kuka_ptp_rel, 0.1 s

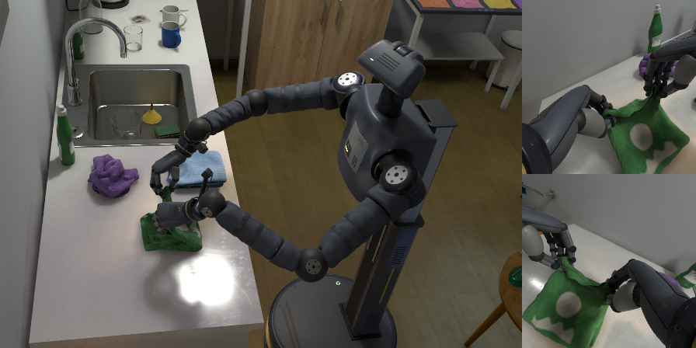R joints 64 25 -60 80 50 -57 48, 686 -41 114, 5 38 -92, 99 12 10, 1, tips 16 39 123, 21 55 125, 4 55 125, -13 49 122, -28 51 109. L joints 55 21 -40 79 48 -64 30, 689 74 117, 3 -39 -92, -98 17 -10, 0, tips 17 -42 122, 22 -57 125, 4 -54 125, -13 -51 122, -27 -53 109. Torso joints 754. Base. Camera 827 1312 1434, -23 -71 -66, -97 21 11

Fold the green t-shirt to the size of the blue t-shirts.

R: PTP_REL {A1 0.33, A2 -1.49, A3 0.11, A4 -3.98, A5 2.01, A6 0.35, A7 -2.46}
R: GRIP(0.0)
L: PTP_REL {A1 1.00, A2 -1.31, A3 -0.16, A4 -4.15, A5 1.23, A6 0.27, A7 -2.02}
